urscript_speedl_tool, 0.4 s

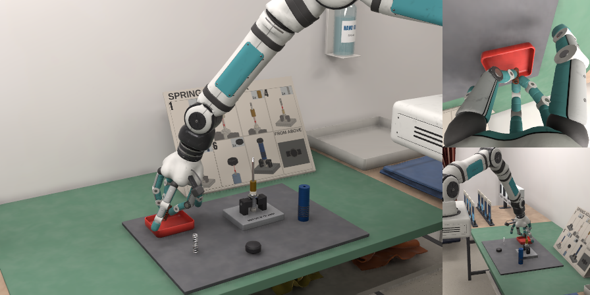R -136 593 1281, -36 92 12, -79 -37 49, 7, tips 0 -12 146, 90 -29 145, 6 9 146, -7 10 146, -89 -29 145. Camera 1417, -1 33 94, 100 2 0

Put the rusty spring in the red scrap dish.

speedl(in_tool([-0.003, -0.009, 0.025, -0.01, -0.01, 0.00]), a=5)
rq_move(255)
set_thumb([0.000, 0.000, 0.000])
set_index([0.000, 0.000, 0.000])
set_middle([0.000, 0.000, 0.000])
set_ring([0.000, 0.000, 0.000])
set_little([0.000, 0.000, 0.000])
